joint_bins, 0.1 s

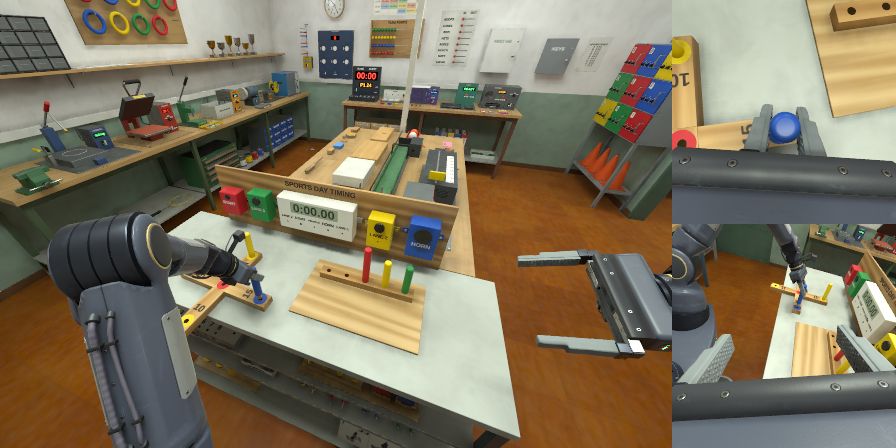R joints -24 -7 -46 98 43 96 58, 344 -228 430, 14 93 -35, 95 -3 30, 110. L joints 5 30 -29 95 48 35 88, 557 363 133, 53 -25 -81, -42 -91 0, 24. Torso joints 564. Base. Camera 58 16 734, 80 15 -59, 18 -98 0

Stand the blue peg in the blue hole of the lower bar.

128 128 128 128 128 128 128 255 130 130 130 128 131 126 125 0 128 128 128 128
